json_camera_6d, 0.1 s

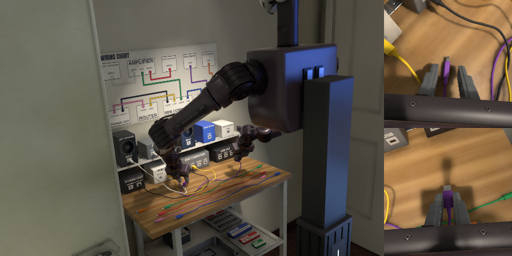R 239 159 1679, -13 64 76, 94 -16 29, 15. L -41 259 1597, 27 63 73, 92 4 -38, 30. Base. Camera 1565, -7 -96 -27
{"right": {"position": [0.239, 0.159, 1.679], "rotation": [-0.307, -0.755, 0.579, 0.943, -0.158, 0.293], "gripper": 0.015}, "left": {"position": [-0.041, 0.259, 1.597], "rotation": [0.268, -0.776, 0.571, 0.923, 0.038, -0.382], "gripper": 0.030}, "base": [0.000, 0.000, 0.000]}

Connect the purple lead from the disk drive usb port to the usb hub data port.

{"right": {"position": [0.239, 0.159, 1.680], "rotation": [-0.307, -0.754, 0.580, 0.943, -0.159, 0.293], "gripper": 0.000}, "left": {"position": [-0.040, 0.267, 1.602], "rotation": [0.283, -0.774, 0.566, 0.915, 0.042, -0.400], "gripper": 0.016}, "base": [0.000, 0.000, 0.000]}
